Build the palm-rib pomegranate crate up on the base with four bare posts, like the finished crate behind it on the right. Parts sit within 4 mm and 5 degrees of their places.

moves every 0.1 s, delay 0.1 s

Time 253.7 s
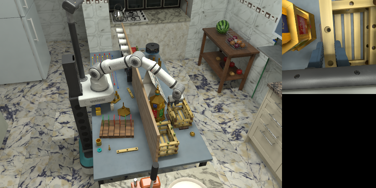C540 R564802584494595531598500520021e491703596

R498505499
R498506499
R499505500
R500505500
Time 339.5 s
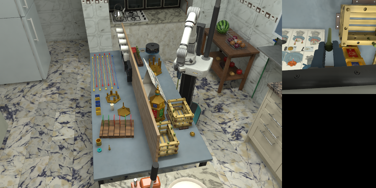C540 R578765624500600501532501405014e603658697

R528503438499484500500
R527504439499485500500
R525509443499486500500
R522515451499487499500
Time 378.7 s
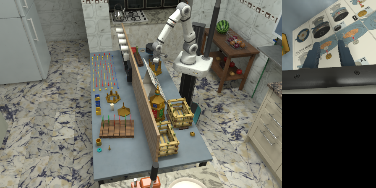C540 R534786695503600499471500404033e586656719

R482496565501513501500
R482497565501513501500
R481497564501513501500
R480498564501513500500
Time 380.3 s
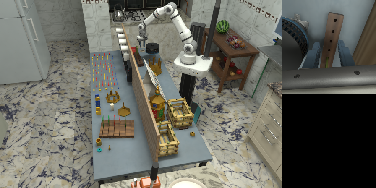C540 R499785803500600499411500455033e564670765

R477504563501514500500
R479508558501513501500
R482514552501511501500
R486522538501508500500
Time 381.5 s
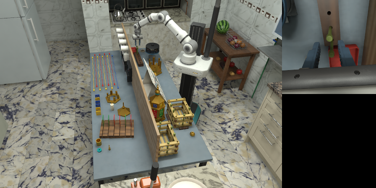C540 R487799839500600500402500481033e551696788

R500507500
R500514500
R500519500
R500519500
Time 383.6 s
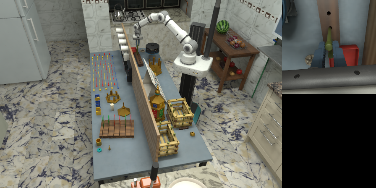C540 R487798838500600500402500480013e550697789

R509461474500494500500
R514467458500490500500
R518474447500487500500
R520479441500485500500
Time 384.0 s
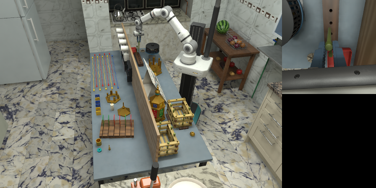C540 R492782825499600501405500469013e557682779

R521482439500485500500
R521484438500485500500
R520484438500485499500
R520483438500485499500
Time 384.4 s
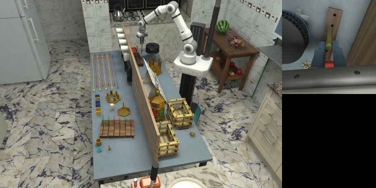C540 R501775799499600502414500449013e568667763

R521484438500485500500
R522486438499485500500
R523487438499485500500
R523489438499485499500
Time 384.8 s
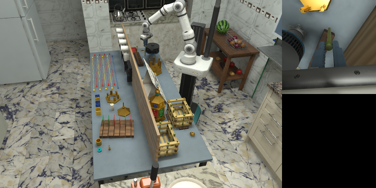C540 R510769772498600502428500431013e581657749

R525491438499485499500
R525494438499485499500
R526495438499485499500
R526497438499484499500
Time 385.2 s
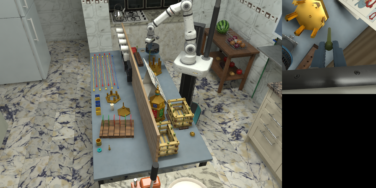C540 R521765746499600501445501417013e594652739

R527498438499484499500
R527499438499485499500
R528500438499485499500
R528501439499485499500
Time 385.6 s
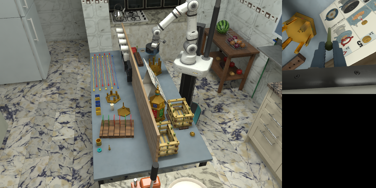C540 R533764720500600501465501406013e605650734

R528501439499485499500
R528501438499485499500
R529500438499485499500
R529500438499485499500
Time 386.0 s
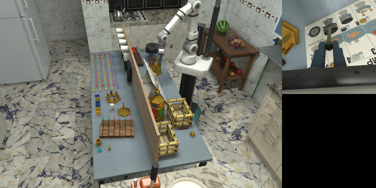C540 R546765694500600501487501401013e609650731

R529500439499485499500
R529500438499485499500
R529500438499485500500
R530501438499485500500
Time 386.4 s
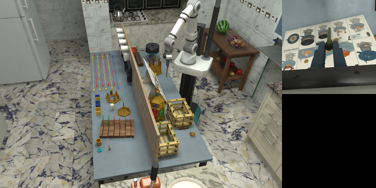C540 R559765669500600501509501400013e607651725

R530501438499485499500
R530501438499485499500
R529502438499485500500
R530502438499485500500
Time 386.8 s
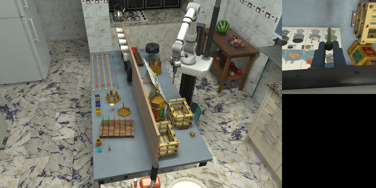C540 R572765643500600501531501405013e605653713

R530501438499485499500
R530501438499485499500
R530503439499485500500
R528508443499486500500
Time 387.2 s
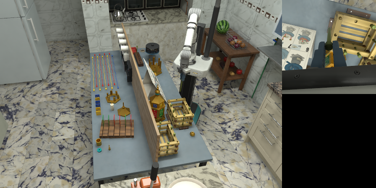C540 R585765617500600501552501414013e605659696

R524515450499488500500
R517523463499491499500
R511528476500494499500
R505525488
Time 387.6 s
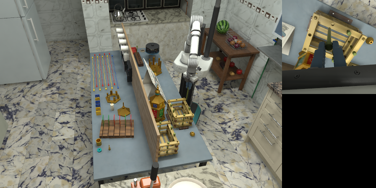C540 R594773599500600500565500424013e607667680

R502518495
R500509499
R500503500
hold
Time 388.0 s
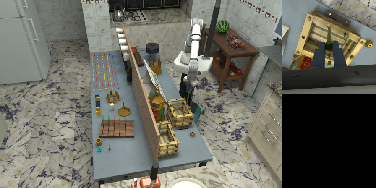C540 R595779597500600500566500425013e607671674

hold
hold
R500502501
R500504502501500500500
R500506502501500499500
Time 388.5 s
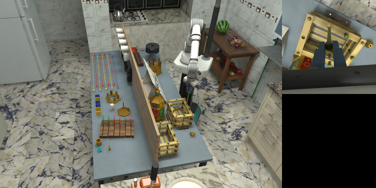C540 R595780597500600501566500425013e607671674

R500506501501500499500
R500506501
R501505500
R501505500
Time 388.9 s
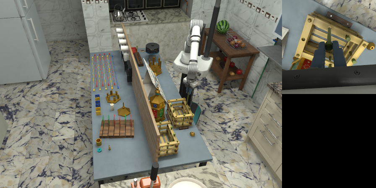C540 R595782598501600502566501425013e606673673

R500505500
R499505500
R500503500
hold
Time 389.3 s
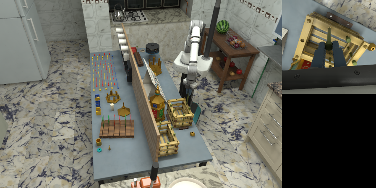C540 R595785598501600502566500425013e606673672

hold
hold
R500509501
R500518501
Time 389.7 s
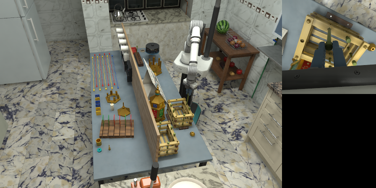C540 R596785598501600502566500425013e606674671

R499524500
R499525500
R500527500
R501527500
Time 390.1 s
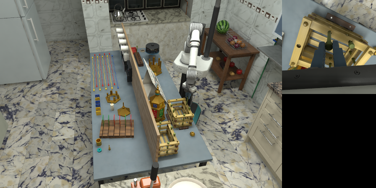C540 R595795598501600502566501425013e605677667

R501527501
R500525501
R500519501
R500513500
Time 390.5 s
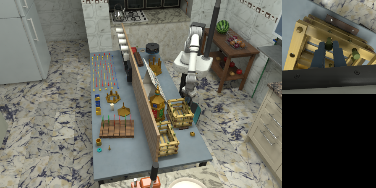C540 R596807598501600502566500425014e605683662

R500507500
hold
hold
hold
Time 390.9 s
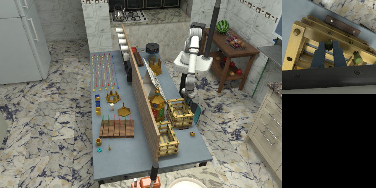C540 R596809598501600502566500425014e604685660

hold
hold
R500500500500500500515
hold
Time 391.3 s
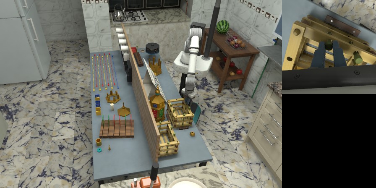C540 R596809598501600502566500425014e604685660

hold
hold
R500498501500500500505
R500488500
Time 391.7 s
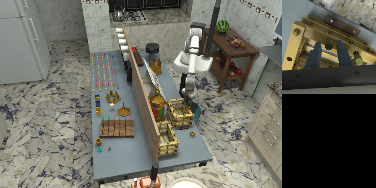C540 R595809598501600502566500425033e604685660

R499476501
R496467506500501500500
R493465515501503500500
R486469527501506499500
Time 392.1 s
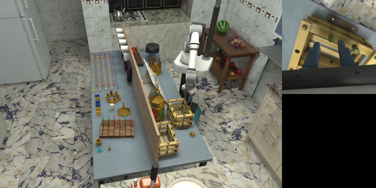C540 R594799599501600502565500424034e605680665

R479477540501509499500
R473486550501512499500
R471493555501513498500
R470496557501513498500
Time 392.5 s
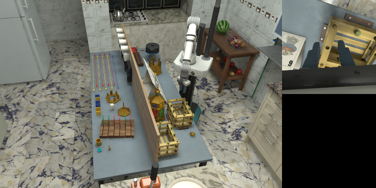C540 R585790617503600502553500415034e601669678

R470497557501514499500
R470496557501514499500
R470496557501513498500
R470496557501513498500
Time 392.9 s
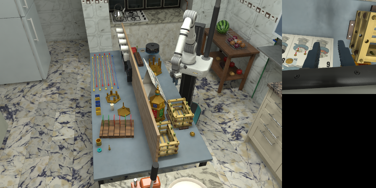C540 R572789642507600502535499406034e596662693

R470496557502514499500
R470496557502513499500
R470497557501513498500
R470497557501513498500
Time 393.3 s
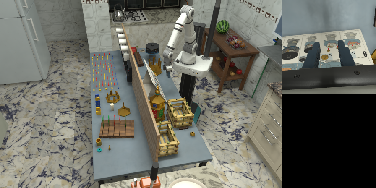C540 R559787666510599501516500401034e592657707

R470497557501514499500
R471498557501514500500
R471498558501513500500
R471498559500513500500
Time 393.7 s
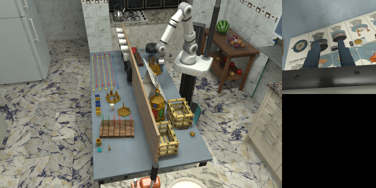C540 R546786691512599499495500400034e589655718

R472499559500514500500
R474499560501514501500
R475499560502514501500
R475500560502514501500
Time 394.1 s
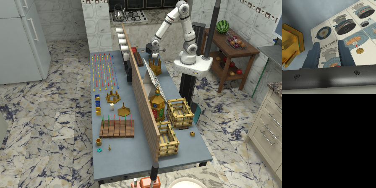C540 R535786716512599496475499403034e585655728

R475500561501515502500
R475500562501515502500
R477500562502514502500
R476500562502514502500
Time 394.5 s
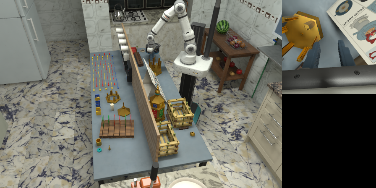C540 R525786742509599494454499411034e580657738

R475500561502514501500
R475500562502515501500
R476500562502515501500
R476500562502514502500
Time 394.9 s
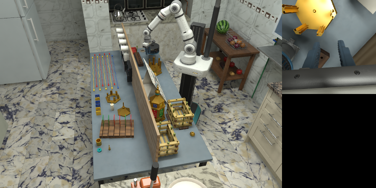C540 R515785768506600495436500423034e574661749

R476501562502514502500
R476501562502514501500
R476501562502514501500
R476501562502515501500
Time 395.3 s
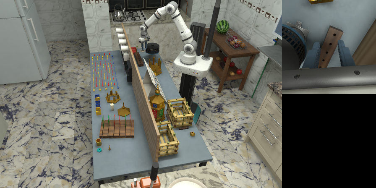C540 R505785794503600495421500439034e567667762

R477501562502515501500
R477501562502514501500
R477501561502514501500
R478502558502514501500
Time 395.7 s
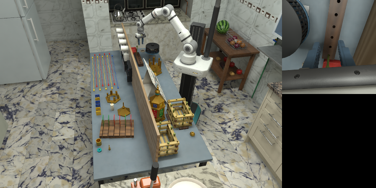C540 R495785821501600497410500457034e560678775

R479504554502513501500
R482509548502511500500
R485515540502509500500
R489523529502507501500
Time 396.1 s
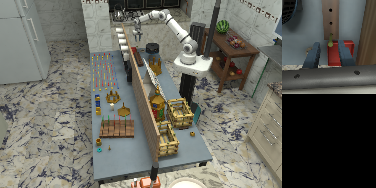C540 R487788843501600499403500474034e553693788

R493527518501505501500
R496524508
R498517503
R499508500
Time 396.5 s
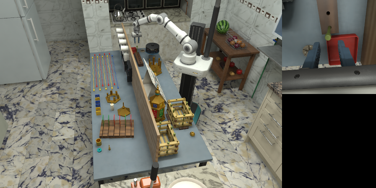C540 R484798850500600499402500480034e549704794

R500502500
hold
hold
R501507499
R501514499
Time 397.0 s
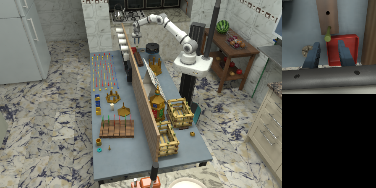C540 R484799850500600500402500480034e549705794

R501519500
R501519500
R501515500
R501510500
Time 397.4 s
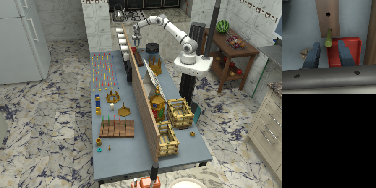C540 R484807850500600500402500480034e548708796

R500506500
R500502500
hold
R500499500500500500474
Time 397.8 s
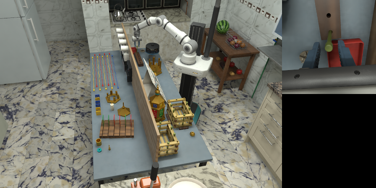C540 R484810850500600500402500480034e547710796

hold
hold
hold
hold
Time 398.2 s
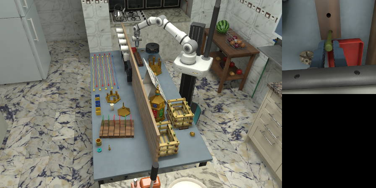C540 R484810850500600500402500480014e547710796

hold
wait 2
R500488500
R500475500
R500464499
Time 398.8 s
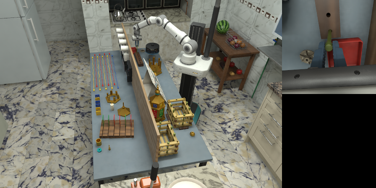C540 R484806850500600500402500480013e548709796

R501461496500499500500
R504460488500497500500
R508463477500494500500
R512469463501491500500
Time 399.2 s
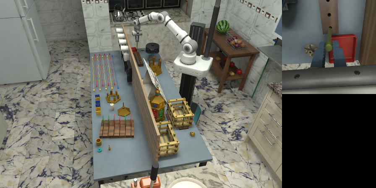C540 R486790846499600500403499477013e551699792

R514475453501489499500
R517481446500487499500
R519484442500485500500
R520485440500485500500
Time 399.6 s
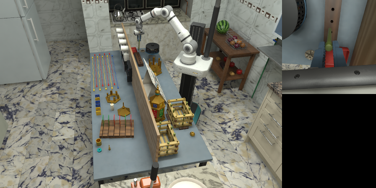C540 R492780826500600501408500460013e558681779

R520485440500485500500
R519486440500485500500
R520485440500485500500
R520485439499485499500
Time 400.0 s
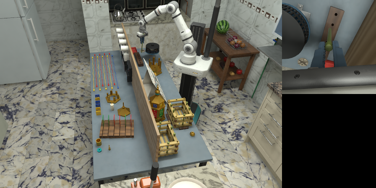C540 R502773797498600502421500438013e572664760

R520486439499485499500
R520488439500485500500
R521488439500485500500
R522489439499484500500
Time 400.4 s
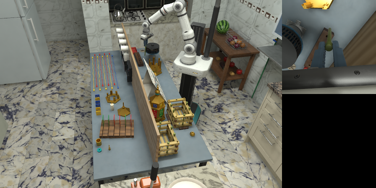C540 R511769774498600502435501424013e581657749

R522491439499484499500
R522493439499485499500
R522494438499485499500
R523495438499485499500
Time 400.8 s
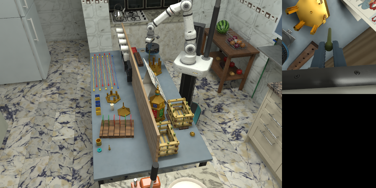C540 R521765748498600502454501411013e594652739

R524496438499485499500
R524498439499485499500
R523498439499485499500
R523499438499485499500
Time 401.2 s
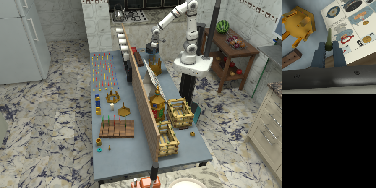C540 R532764722499600502475501403013e604651734

R523499437499484500500
R523499437499484500500
R522498437499485499500
R522498437499485499500
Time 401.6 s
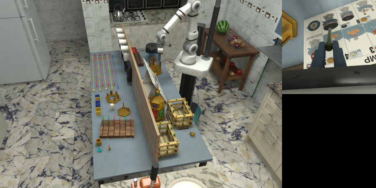C540 R542764696498600501498501400013e608650731

R522499437499485499500
R523500437499485499500
R523500437499485499500
R523500436499485499500
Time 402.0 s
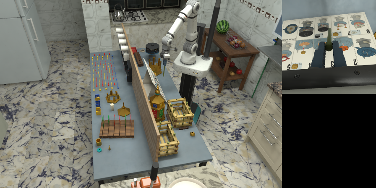C540 R552763670499600501520501402013e605651725

R523500436499485499500
R523500436499485499500
R523500437499484499500
R523501437499484500500
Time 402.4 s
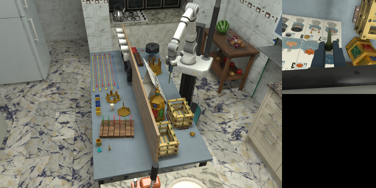C540 R563763643500600501542501409013e602654712

R523502437500485500500
R521507442500487499500
R518514450499488499500
R513522463499491500500
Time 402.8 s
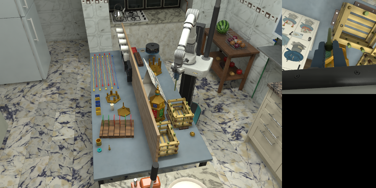C540 R572765619500600501560501420013e601660695

R508527476499495500500
R504524488
R501517495499499500500
R500509499500499500500
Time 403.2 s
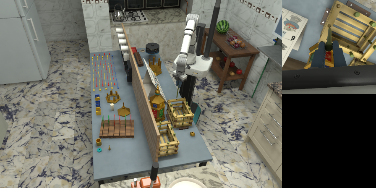C540 R576775610500600500566500424013e600666684

R500503500
hold
hold
hold
hold
